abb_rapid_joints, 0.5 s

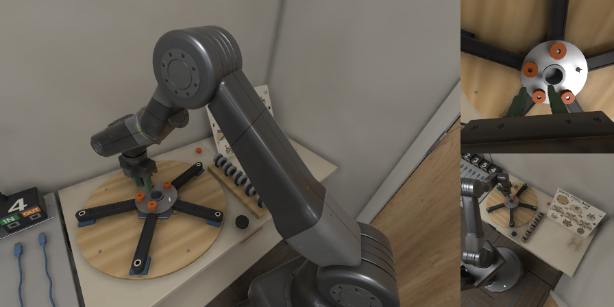R joints -38 56 67 -1 57 91, 578 321 91, 1 -1 -100, -79 -62 0, 37. Torso joints 462. Base. Camera 14 311 641, 69 -39 -61, -43 -90 9
MoveAbsJ [-38.1,56.0,66.9,-1.0,57.0,90.6], vmax, fine, tool0;
g_MoveTo 37.1;
Set_torso [461.8];
Set_base [0.0,0.0,0.0];

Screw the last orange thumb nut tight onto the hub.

MoveAbsJ [-27.3,58.6,60.2,-4.3,60.8,83.7], vmax, fine, tool0;
g_MoveTo 42.1;
Set_base [0.0,-0.1,0.0];
